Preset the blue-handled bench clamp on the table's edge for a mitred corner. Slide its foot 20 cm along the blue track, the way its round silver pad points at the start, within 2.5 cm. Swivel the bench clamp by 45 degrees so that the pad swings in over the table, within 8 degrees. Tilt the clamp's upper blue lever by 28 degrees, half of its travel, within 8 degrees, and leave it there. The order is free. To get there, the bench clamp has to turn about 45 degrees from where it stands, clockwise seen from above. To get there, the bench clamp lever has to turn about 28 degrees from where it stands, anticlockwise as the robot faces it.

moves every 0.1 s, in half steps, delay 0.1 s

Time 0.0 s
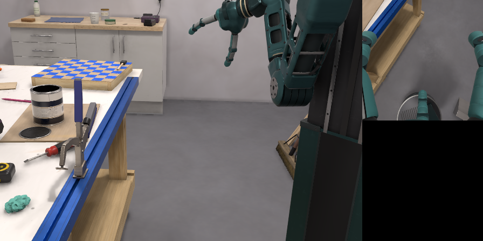C521 R531559577472569566595531508148t500416653i573542653m427542653e569573495

hold
R491500492498496501500t500506500i495497500m505497500
R476498484496488501500t500512500i490494500m510494500
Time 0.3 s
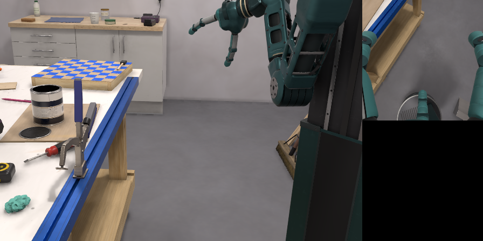C521 R531559576472569566595531508148t500416653i573542653m427542653e569573495

R456498469491480502500i490494500m510494500
R440498459488474502500t500509500i491495500m509495500
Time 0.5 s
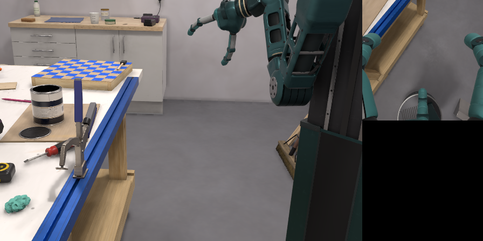C521 R527559574468570563594531513135t500424653i566538653m434538653e569573496

R425498448487468503500t500506500i491495500m509495500
R414498442487466503500t500505500i491495500m509495500
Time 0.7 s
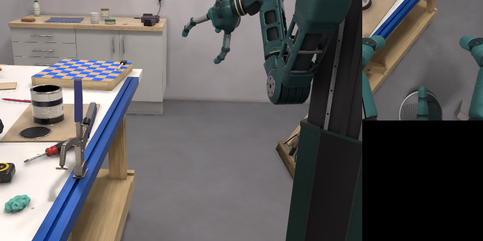C521 R520559569461573557592533521124t500429653i561535653m439535653e567573497

R409500438487466503500t500505500i491495500m509495500
R406500438487466500500t500507500i491495500m509495500
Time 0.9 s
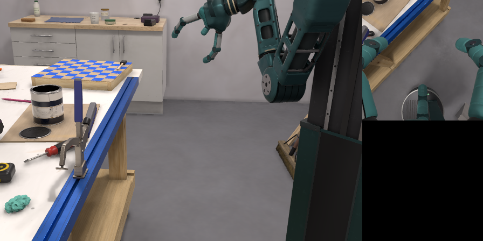C521 R511559563454575548589535530113t500433653i555532653m445532653e565572498

R407502440487468500500t500508500i490494500m510495500
R407504440488468502500t500508500i490494500m510494500
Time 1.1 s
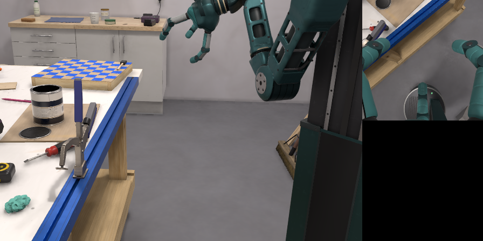C521 R501559556449577539585536539103t500437653i550529653m450529653e561571499

R406506441488468502500t500508500i490494500m510494500
R406506441490470501500t500508500i490494500m510494500
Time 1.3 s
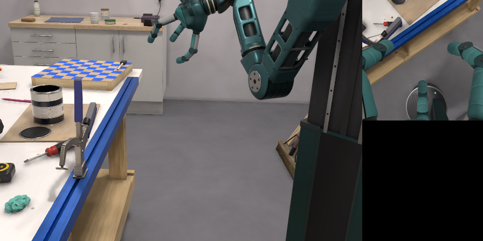C521 R491560550445578530580539546090t500442653i544525653m456525653e557570499

R404512442492470499500t500508500i490494500m510494500
R405516444492470499500t500508500i495497500m505497500
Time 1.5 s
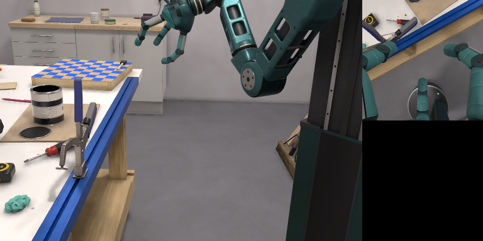C521 R481561544443579521575540553078t500447653i538522653m462522653e552569499

R404520445492470499500t500511500i495497500m505497500
R405522446492470499500t500512500
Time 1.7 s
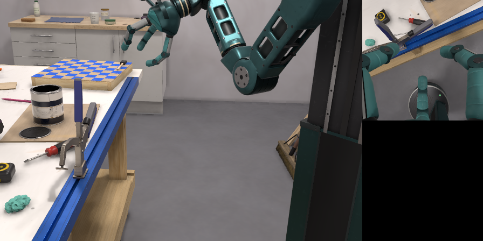C521 R471563538441580512569541560069t500452653i535520653m465520653e547567499

R405528449492470499500t500501499i497498499m503498499
R404534455494470500500t500507498i489493497m511493497
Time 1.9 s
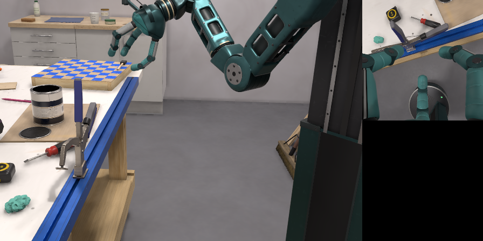C521 R461565532441581504562543566061t500459653i533519653m467519653e542565499

R412540461494472500500t500504500i499500500m501499500
R423542468496476501500t500506500i495497499m505497499
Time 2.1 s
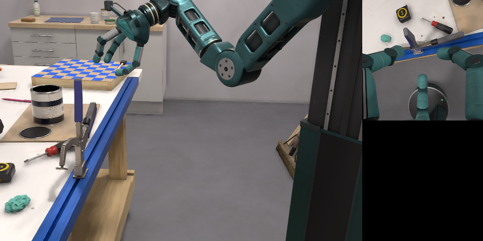C521 R452569527442581496555544571053t500460652i528516651m472516651e537562500

R439540478497480500500t500511498i491495497m509495497
R456534485500484500500t500501500i503502500m497502500
